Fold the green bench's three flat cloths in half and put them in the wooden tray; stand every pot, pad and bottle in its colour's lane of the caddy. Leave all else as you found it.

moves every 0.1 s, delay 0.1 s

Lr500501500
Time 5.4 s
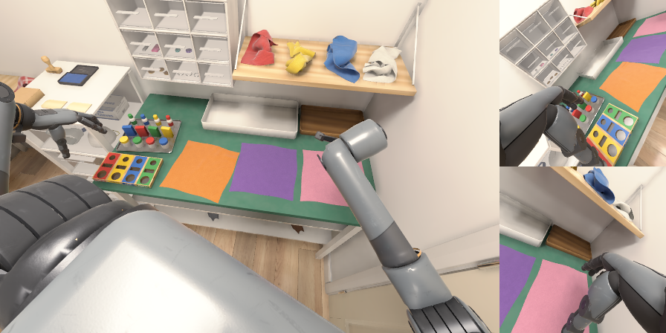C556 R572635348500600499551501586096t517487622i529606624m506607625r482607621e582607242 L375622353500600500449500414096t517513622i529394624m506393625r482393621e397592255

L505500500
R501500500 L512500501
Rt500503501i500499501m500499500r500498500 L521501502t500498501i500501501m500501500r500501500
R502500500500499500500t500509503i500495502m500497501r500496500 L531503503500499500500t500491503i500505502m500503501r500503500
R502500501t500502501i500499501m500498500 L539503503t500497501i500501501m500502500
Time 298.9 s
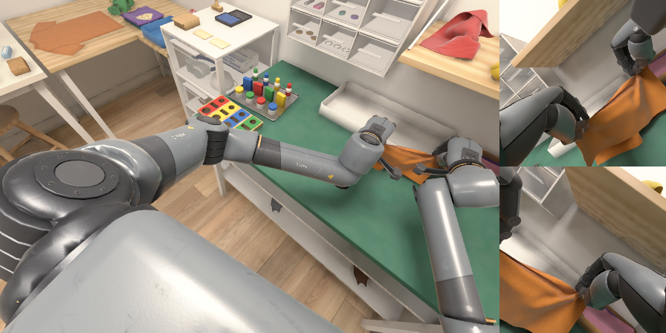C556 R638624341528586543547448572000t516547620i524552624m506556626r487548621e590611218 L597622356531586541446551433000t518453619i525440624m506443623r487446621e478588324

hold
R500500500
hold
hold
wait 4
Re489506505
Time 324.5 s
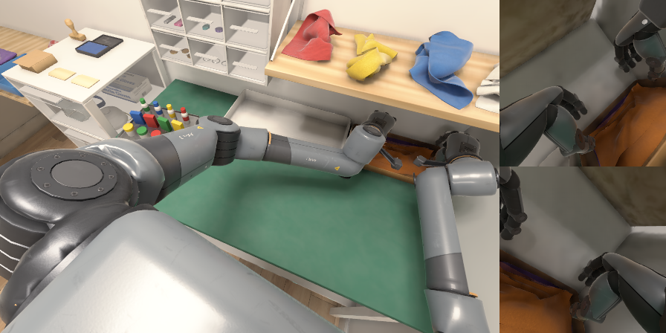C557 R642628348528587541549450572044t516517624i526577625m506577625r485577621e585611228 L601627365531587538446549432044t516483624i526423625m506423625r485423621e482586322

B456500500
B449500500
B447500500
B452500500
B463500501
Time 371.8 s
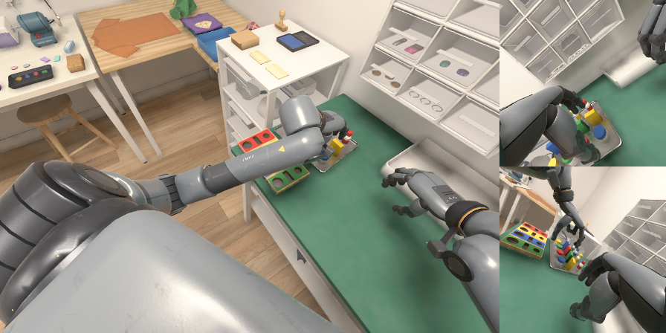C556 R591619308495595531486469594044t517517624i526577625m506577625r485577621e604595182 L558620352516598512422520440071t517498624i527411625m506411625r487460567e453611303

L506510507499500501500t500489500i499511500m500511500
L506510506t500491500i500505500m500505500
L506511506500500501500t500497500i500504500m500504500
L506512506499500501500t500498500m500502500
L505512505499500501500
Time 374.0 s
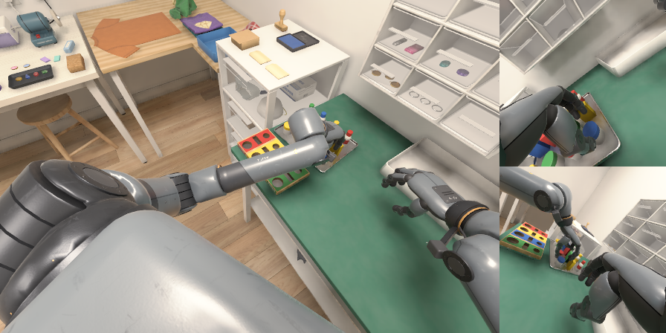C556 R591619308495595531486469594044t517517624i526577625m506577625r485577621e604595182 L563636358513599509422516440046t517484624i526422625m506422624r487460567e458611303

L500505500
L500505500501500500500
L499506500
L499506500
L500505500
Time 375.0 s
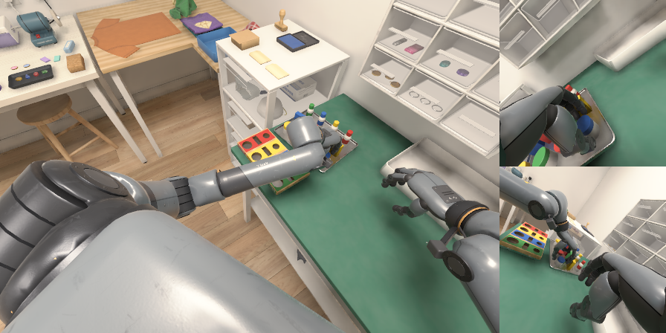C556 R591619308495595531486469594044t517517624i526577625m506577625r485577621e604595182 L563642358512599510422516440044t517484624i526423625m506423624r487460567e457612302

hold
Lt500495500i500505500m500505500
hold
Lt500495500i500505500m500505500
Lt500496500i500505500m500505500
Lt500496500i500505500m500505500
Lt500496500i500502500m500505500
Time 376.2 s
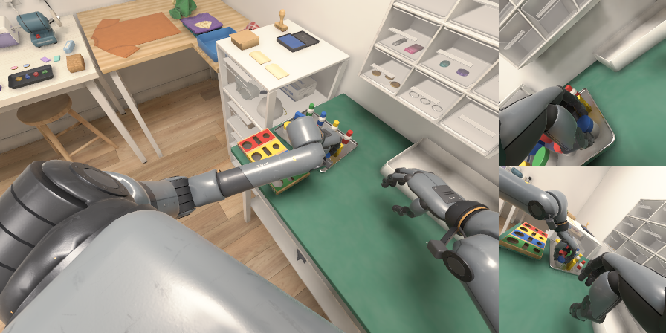C556 R591619308495595531486469594044t517517624i526577625m506577625r485577621e604595182 L563642358513599510421516440029t517477624i526431625m506432625r487460564e457612302

Lt501486497i499509498m500507498r500500497
Lr500500497
Lr500500497
hold
L499498500i499508498r500499497
L499494500
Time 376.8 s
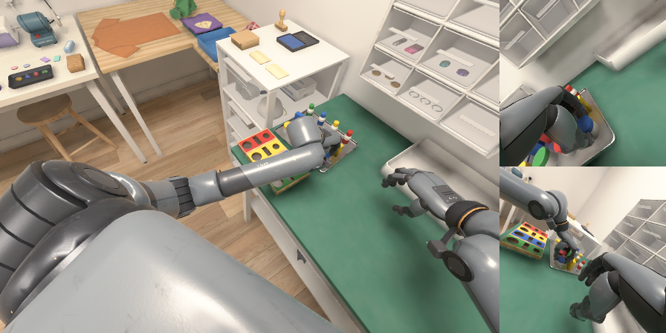C556 R591619308495595531486469594044t517517624i526577625m506577625r485577621e604595183 L563642358513599510421516440028t517477624i525431625m506433624r487460560e457612302

L500490500
L499485499r500499498
L496482498499499500500
L490481495
L485483493500500500500
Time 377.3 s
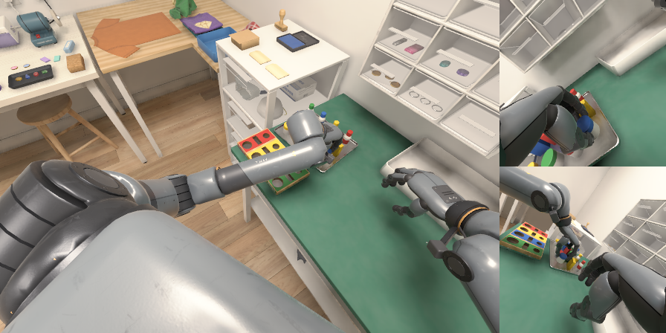C556 R591619308495595531486469594044t517517624i526577625m506577625r485577621e604595182 L562634357513599509422516439028t517477624i525431625m506433624r487458556e456612302

L481488492
L479494493
L479498493
L479499493
L478499494
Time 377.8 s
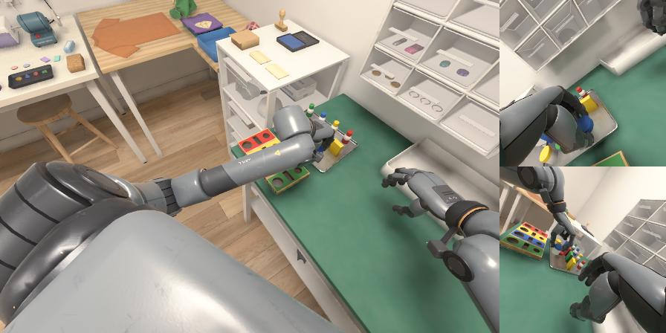C556 R591619308495595531486469594044t517517624i526577625m506577625r485577621e604595182 L551630353513599510422516439028t517477624i525431625m506433624r487458556e446613299

L476499496
L475500496
L475500497
L475500497
L475500496
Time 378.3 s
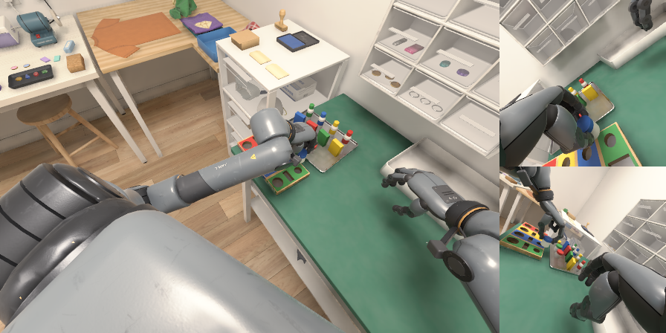C556 R591619308495595531486469594044t517517624i526577625m506577625r485577621e604595182 L538630350513599510422516440028t517477624i525431625m506433624r487458556e434612293

L474499497
L475499497
L477500496
L478500496
L479501495
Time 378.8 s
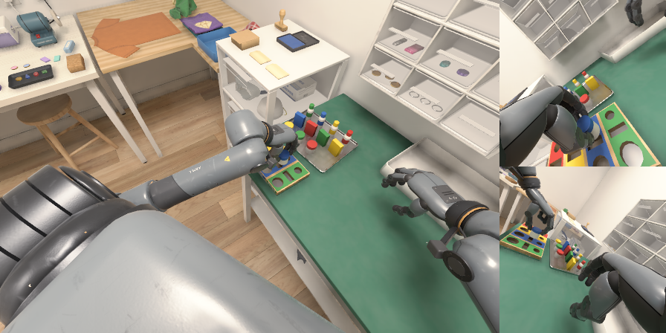C556 R591619308495595531486469594044t517517624i526577625m506577625r485577621e604595182 L524630348513599510422516440028t517477624i525431625m506433624r487458556e422609287

L480504495
L483509495
L487512496
L491510497
L495506498
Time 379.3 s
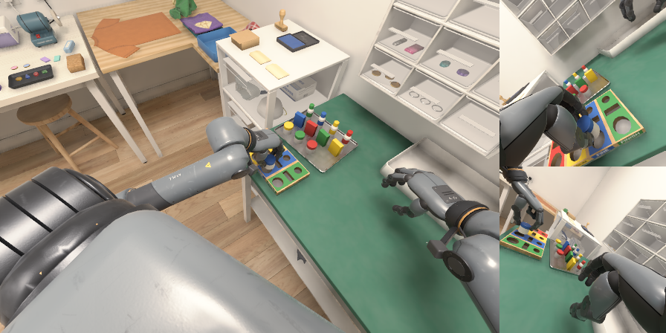C556 R591619308495595531486469594044t517517624i526577625m506577625r485577621e604595183 L515633346513599510422516440028t517477624i525431625m506433624r487458556e415607280

L498502499
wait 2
L500500500
L500501500499500501500
L500502501
L500502501498500501500
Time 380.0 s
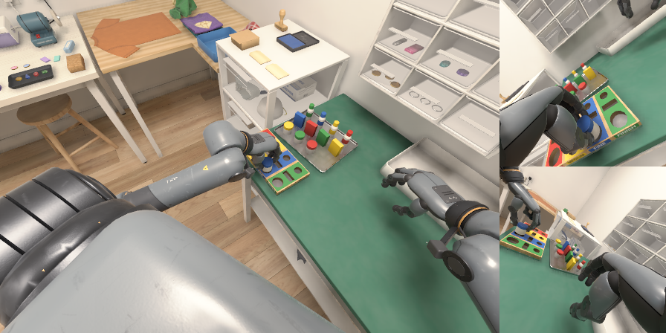C556 R591619308495595531486469594044t517517624i526577625m506577625r485577621e604595183 L514635345512599509422515440028t517477624i525431625m506433624r487458556e415607280

L500503501498500501500
L499503501498500501500
L499503500t502485497r500499500
L500504500
L500504500
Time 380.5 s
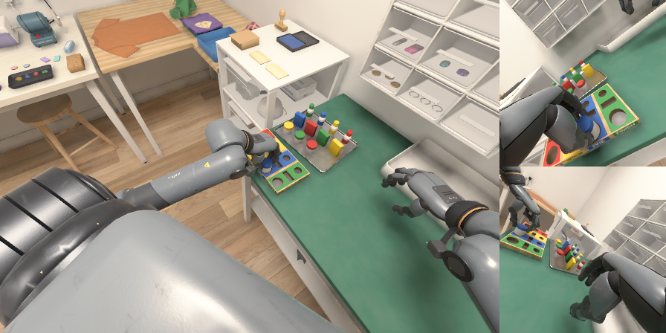C556 R591619308495595531486469594044t517517624i526577625m506577625r485577621e604595182 L514637345510599506422512439028t517477624i525431625m506433624r486457556e415607281

L500504500
L500505500
L499499500 B500500500
hold
hold
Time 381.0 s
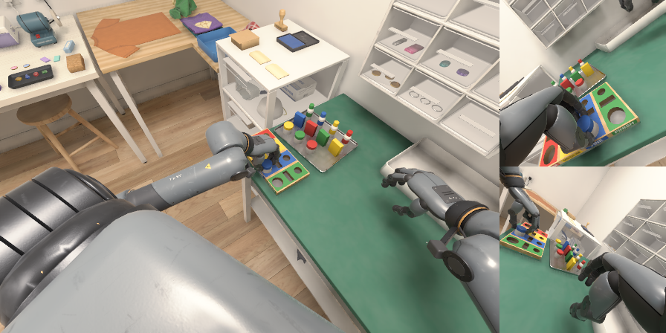C556 R591619308495595531486469594044t517517624i526577625m506577625r485577621e604595182 L514637346510599506422512439028t517476624i526431625m506433625r486457556e415607281

hold
hold
hold
hold
L500500499501500501500
L501500499502500502500
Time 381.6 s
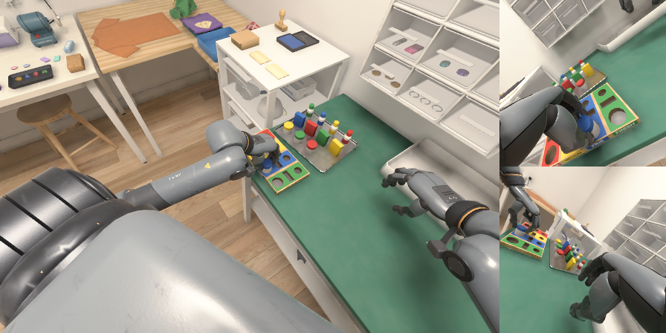C556 R591619308495595531486469594044t517517624i526577625m506577625r485577621e604595182 L514637345510599506422512439028t517476624i526431625m506433625r486457556e415607281

hold
L500500500
L499501500
L499502500
L500502500
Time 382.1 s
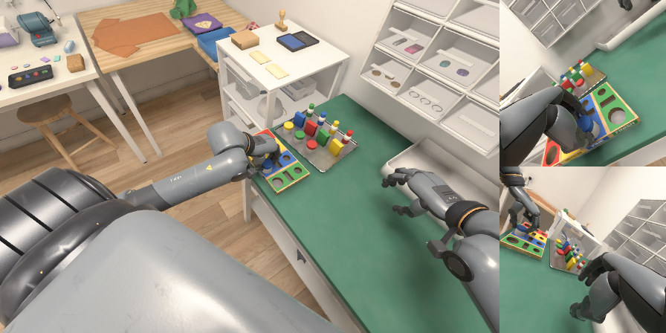C556 R591619308495595531486469594044t517517624i526577625m506577625r485577621e604595182 L514638346509599508421512439028t517476624i526431625m506433625r486457556e415607281

L500502500
L500502500
L500503500
L499503500
L499502500
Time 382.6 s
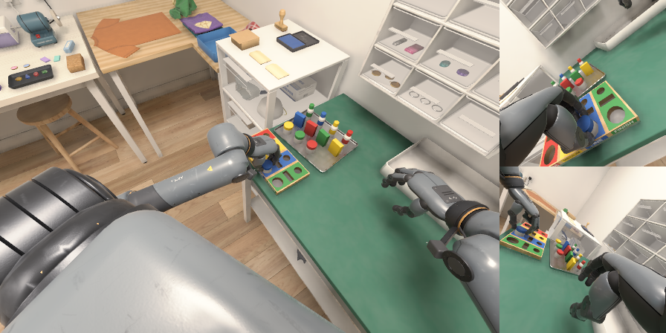C556 R591619308495595531486469594044t517517624i526577625m506577625r485577621e604595182 L514639346509599508421512439028t517476624i526431625m506433625r486457556e415607280

L500502500
L500502500
L500502500
L500502500
hold
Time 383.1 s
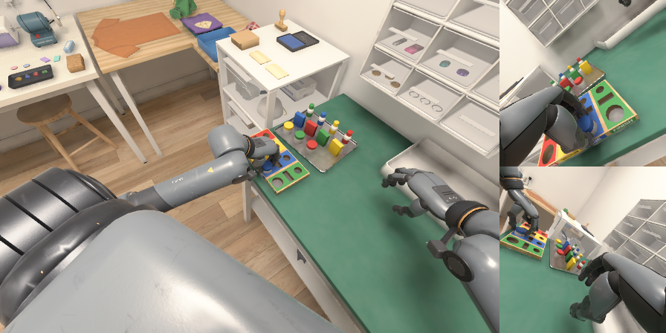C556 R591619308495595531486469594044t517517624i526577625m506577625r485577621e604595183 L514640346509599508421512439028t517476624i526431625m506433625r486457556e416607280

L499501500
hold
L500500500
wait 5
Lt500488497i500506499m500505498
Lt500495499i500503499m500502499
Lt500501500i500499500m500499500
Lt500501500i500499500m500499500
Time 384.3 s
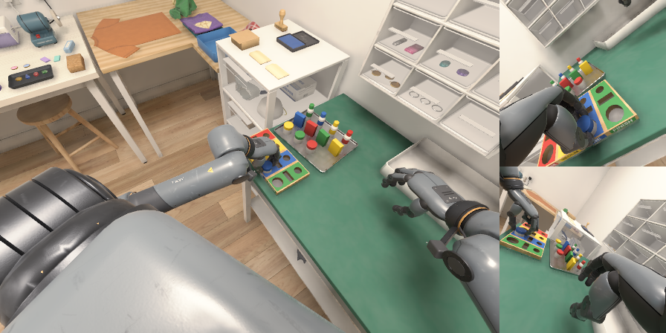C556 R591619308495595531486469594044t517517624i526577625m506577625r485577621e604595183 L514640346509599508421512439030t517477624i526430625m506432624r486457556e415607280

Lt500501500i500498500m500498500
Lt500502500i500498500m500498500
Lt500504500i500496500m500495500
Lt500506500i501494500m500493500r500501505
Lt500504500
Lr500501505
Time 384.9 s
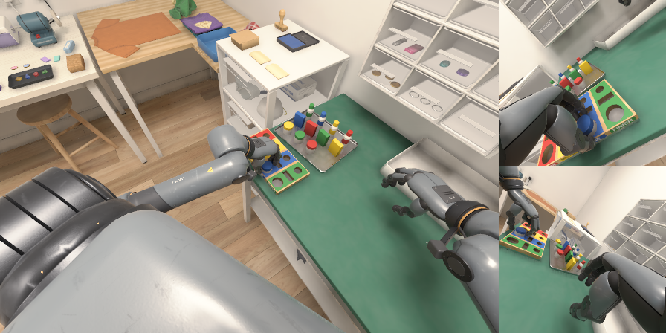C556 R591619308495595531486469594044t517517624i526577625m506577625r485577621e604595182 L514640346509599508421512439043t517483624i526423625m506424625r487458560e415607280

Lr500501505
Lr500501505
Lr500501504
L500498500
L500496500
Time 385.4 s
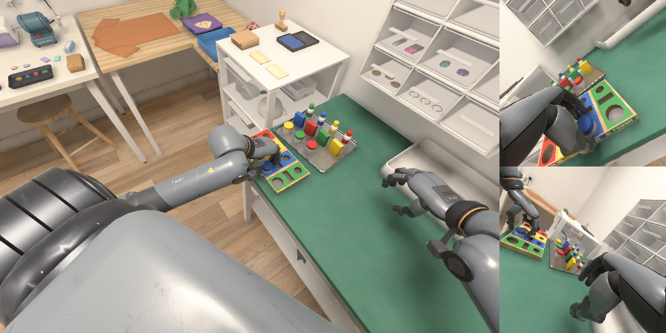C556 R591619308495595531486469594044t517517624i526577625m506577625r485577621e604595182 L514640346509599508421512439045t517484624i526423625m506423625r487459566e415607280

L499494500
L499492500
L500491500
L502491500
L502493501
